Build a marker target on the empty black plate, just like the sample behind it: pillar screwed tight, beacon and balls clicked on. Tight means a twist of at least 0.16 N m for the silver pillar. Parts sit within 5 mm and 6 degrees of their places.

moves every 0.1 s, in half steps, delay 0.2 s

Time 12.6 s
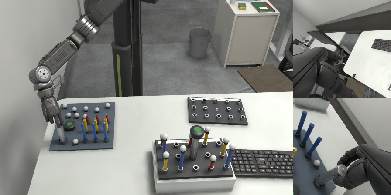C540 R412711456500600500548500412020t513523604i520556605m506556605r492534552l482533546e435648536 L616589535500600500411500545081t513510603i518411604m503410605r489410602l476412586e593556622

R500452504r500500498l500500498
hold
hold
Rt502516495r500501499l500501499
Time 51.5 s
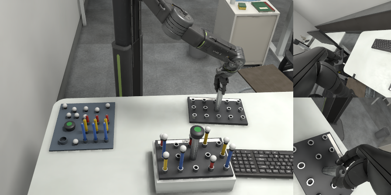C540 R586710507511594468470534589024t513520605i521557606m505556607r492534555l482532550e528623498 L616589536500600500411500545081t513510603i518411604m503410605r489410602l476412586e593556622

R505498502500624500500r500500497l501500498e481494484
R507498501499636498500t502517495i498491498m500490497l501500498
R507498501499642498500i499491498m500490497r500500498
R506498500499644498500r500500498l500500498e482478483
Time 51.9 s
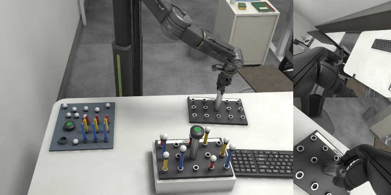C540 R587710506495594466511535593023t512522604i520557605m505557605r492534553l483533548e526622496 L616589535500600500411500545081t513510603i518411604m503410605r489410602l476412586e593556622

R506498498499646498500
R506498498499646498500r500500498l500500498
R506498498499644498500
R503496497499644498500e503486497
